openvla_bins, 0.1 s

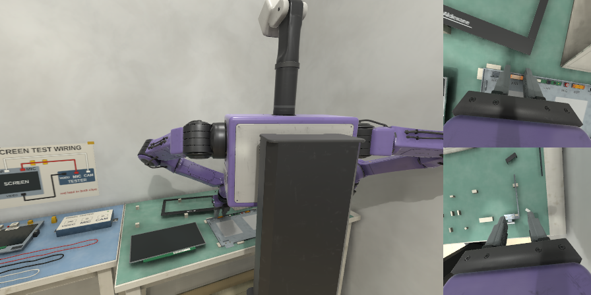R 559 265 1004, -19 80 57, 91 -8 41, 44. L -9 321 977, -18 79 59, 93 -6 37, 29. Base. Camera 538, 1 -98 -21

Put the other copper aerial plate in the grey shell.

128 128 128 128 128 128 119 128 128 128 128 128 127 106 128 128 128
